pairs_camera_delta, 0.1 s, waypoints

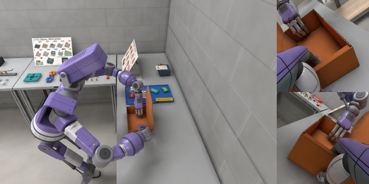R 15 308 1329, -1 67 74, -11 -74 67, 3, tips 16 39 122, 21 57 125, 5 58 123, -12 58 121. L -9 160 1520, -1 70 71, -11 -71 70, 43, tips 15 -18 124, 21 -76 125, 5 -75 125, -12 -76 121. Base. Camera 1093, 0 -78 -62

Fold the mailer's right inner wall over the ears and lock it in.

R: position x=-1 y=+9 z=+8 rotation rx=-4.1 ry=+0.0 rz=-0.2 grip=-3 thumb thumb_x=+3 thumb_y=+32 thumb_z=-18 index index_x=-1 index_y=-22 index_z=-11 middle middle_x=+0 middle_y=-10 middle_z=-6 ring ring_x=+1 ring_y=-5 ring_z=-2 | L: position x=-2 y=+9 z=+10 rotation rx=+0.4 ry=-0.1 rz=+0.5 grip=+6 thumb thumb_x=+0 thumb_y=+0 thumb_z=+0 index index_x=+0 index_y=-11 index_z=+1 middle middle_x=+0 middle_y=+0 middle_z=+0 ring ring_x=+0 ring_y=-1 ring_z=+1 | base forward=+0 left=+0 turn_left=+0.0
